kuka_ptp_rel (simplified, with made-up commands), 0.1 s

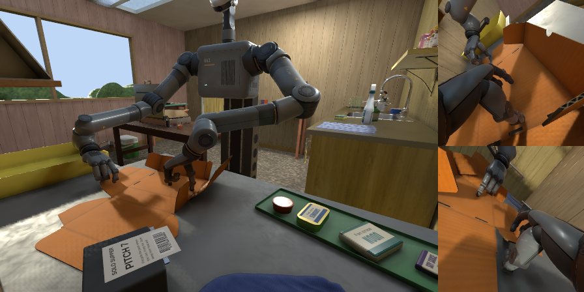R joints 37 20 -12 50 86 -72 -86, 629 -136 18, 8 37 -92, 19 90 38, 27, tips 18 16 108, 27 76 109, 6 44 75, -13 41 67. L joints 33 47 -57 101 71 -47 -31, 503 73 18, 0 -1 -100, -24 97 -1, 51, tips 17 1 123, 27 -90 125, 6 -44 73, -13 -41 65. Torso joints 723. Base. Camera 965 524 339, -82 -51 -27, -53 85 1

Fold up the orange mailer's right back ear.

R: PTP_REL {A1 -0.41, A2 -0.32, A3 -0.26, A4 1.01, A5 -0.35, A6 0.42, A7 0.75}
R: GRIP(26.8)
L: GRIP(49.3)
SET_base({forward 0.0, left 0.0, turn_left -0.06})
